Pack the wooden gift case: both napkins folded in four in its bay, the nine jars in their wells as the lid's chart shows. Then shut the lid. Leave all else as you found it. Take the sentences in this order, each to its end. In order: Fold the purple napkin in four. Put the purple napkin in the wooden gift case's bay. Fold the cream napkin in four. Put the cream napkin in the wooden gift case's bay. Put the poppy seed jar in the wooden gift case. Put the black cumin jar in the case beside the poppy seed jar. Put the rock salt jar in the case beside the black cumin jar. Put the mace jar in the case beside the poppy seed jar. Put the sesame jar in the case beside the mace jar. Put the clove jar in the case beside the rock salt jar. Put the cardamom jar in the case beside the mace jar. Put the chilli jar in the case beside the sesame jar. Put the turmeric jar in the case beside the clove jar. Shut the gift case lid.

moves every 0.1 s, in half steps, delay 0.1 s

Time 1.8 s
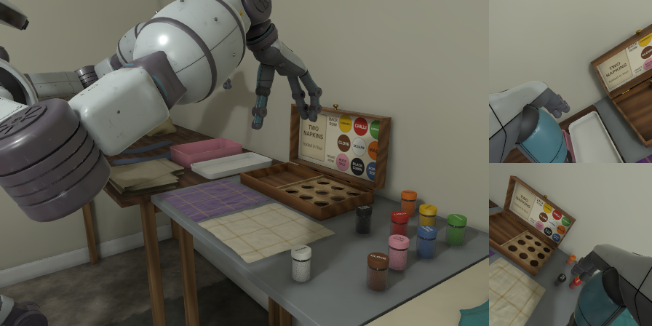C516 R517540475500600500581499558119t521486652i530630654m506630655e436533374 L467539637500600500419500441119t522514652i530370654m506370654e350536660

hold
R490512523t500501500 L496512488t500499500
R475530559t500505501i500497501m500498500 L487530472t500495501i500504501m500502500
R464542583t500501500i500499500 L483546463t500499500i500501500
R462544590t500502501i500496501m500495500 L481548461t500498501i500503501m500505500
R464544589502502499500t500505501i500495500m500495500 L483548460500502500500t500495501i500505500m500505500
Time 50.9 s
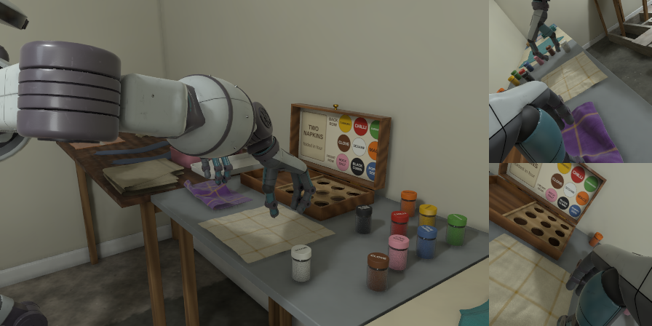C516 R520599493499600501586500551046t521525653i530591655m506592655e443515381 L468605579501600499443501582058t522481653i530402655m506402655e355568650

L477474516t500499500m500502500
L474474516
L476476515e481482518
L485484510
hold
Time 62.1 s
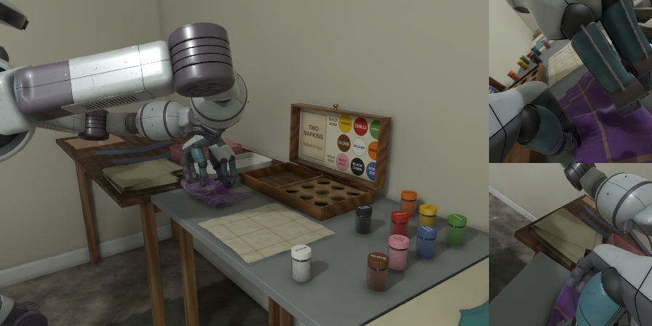C516 R455607579499600501443498582061t521518653i530599655m506599655e477510455 L476620599507600503440502580000t519446654i527436655m505440654e352573649

R496530508
R498526504
R501524502
R502524499
R502524499
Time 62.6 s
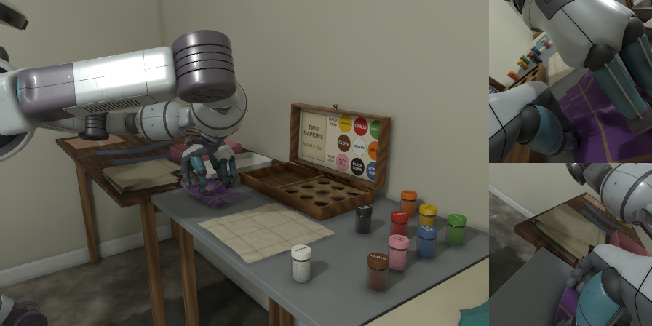C516 R454614580499600501443498582061t521518653i530599655m506599655e478513458 L476620599507600503440502580000t519446654i527436655m505440654e352573649

R500522500
R501520502
R501520502
R500520500
R500512500
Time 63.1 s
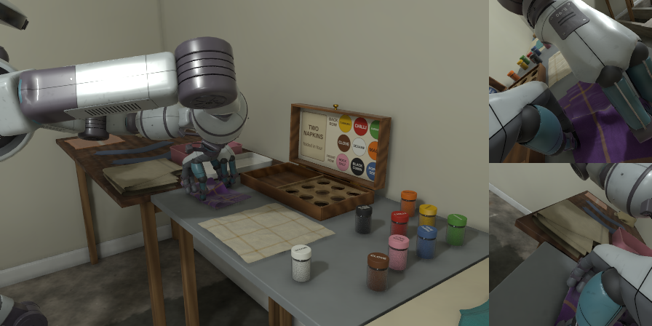C516 R454619580499600501443498582061t521517653i530599655m506599655e478516459 L476620599507600503440502580000t519446654i527436655m505440654e352573649

Rt501499500
hold
Rt501499501m500501500
Rt501502501i500498500m500499500
R503512497t501503500
R503512495t501509499i500494499m500497499
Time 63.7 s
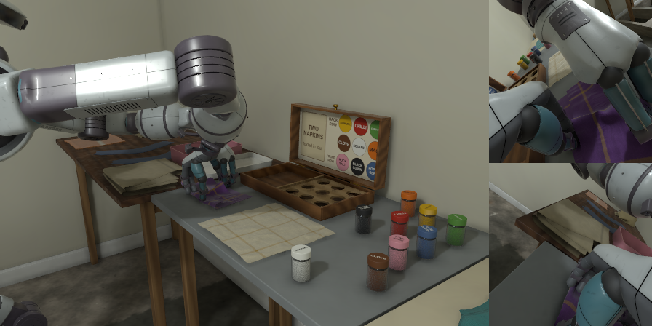C516 R454619580500600501443499582060t521517653i530598655m506598654e478515460 L476620599507600503440502580000t519446654i527436655m505440654e352573649

R503512495t501518498i499489499m500494499
R503512495t502526496i499484498m500491499
R503512497t503527494i500484497m500490498
R503510497t502517496i500489498m500491499
R503508495t500503500i500495500m500494500
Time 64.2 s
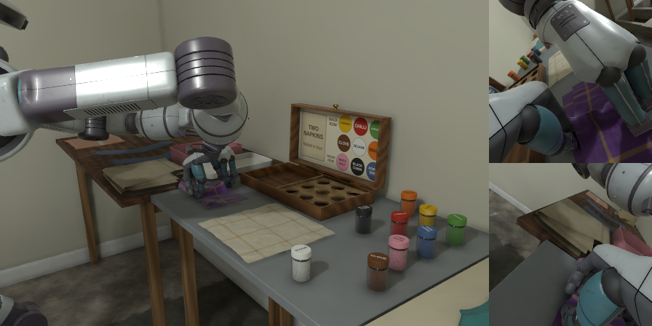C516 R455620579499600501443498582014t523547648i530578652m506586652e478517459 L476620599507600503440502580000t519446654i527436655m505440654e352573649

R505506493t499496502i500500501m500497501
R507506492t499492503i500503501m500500501
Rt499489504i500505502m500501502
R505508493t499487504i500506502m500502502
R505508493t499490503i500504502
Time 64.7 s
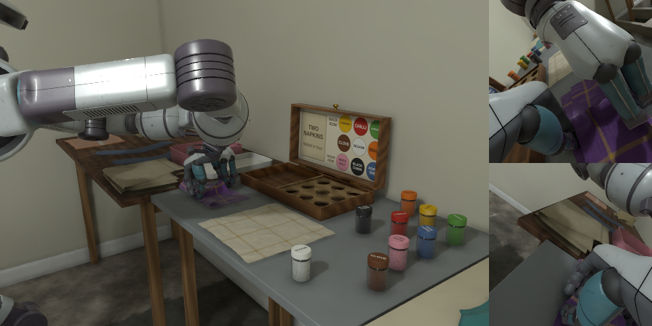C516 R455619578499600502443498582021t522541651i529581654m506584654e478517457 L476620599507600503440502580000t519446654i527436655m505440654e352573649

R507510492t499491502m500499501
R507512492t500495501i500499500
R507512492m500499500
R507512492t500503500i500494499m500499499
R505512493t501511498i500490498m500496499
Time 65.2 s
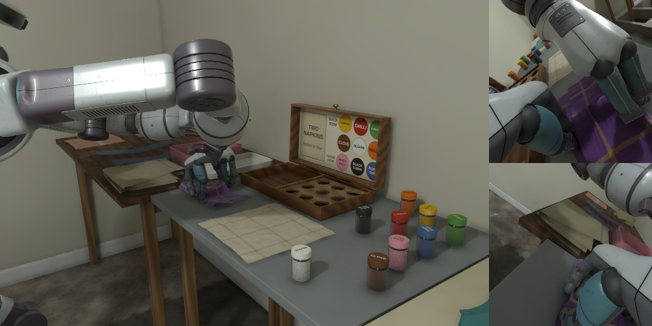C516 R456619577499600502443498582026t522538652i529584655m506584654e478517456 L476620599507600503440502580000t519446654i527436655m505440654e352573649

R505512493t502520494i500485495m500493497
R505510496t503524492i500484495m500491497
R505508496i500489496m500493498
R505504496i500491497
R505506493t501513495i500489497m501496500
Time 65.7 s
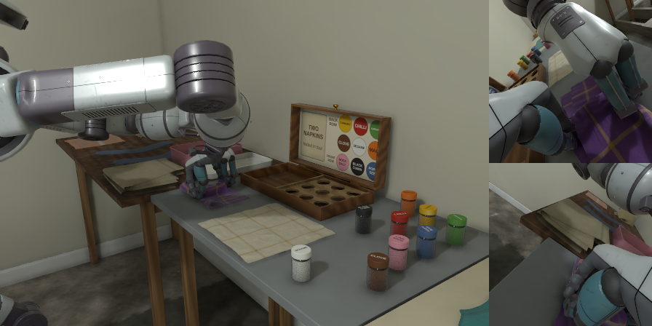C516 R457620576499600502443498582000t523554648i530572651m506575651e478518454 L476620599507600503440502580000t519446654i527436655m505440654e352573649

R505506493t502514495i500488497m501496500
R505506493t502514494i499487496
R505506493t502515494i499486495m500495499
R505508493t502516494i499485495
R508508494
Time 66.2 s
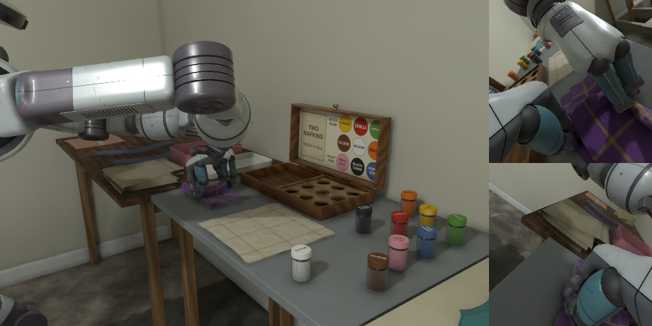C516 R458620575498600502443498582000t522555649i530572653m506571652e478518453 L476620599507600503440502580000t519446654i527436655m505440654e352573649

R507508492t502516493i499484495m500496499
Rt502517493i499483494
Rm500495499
Rt503518492i500482493
Rm500495498
Rt503519492
hold
Rt503516493i500483494 Li501521491
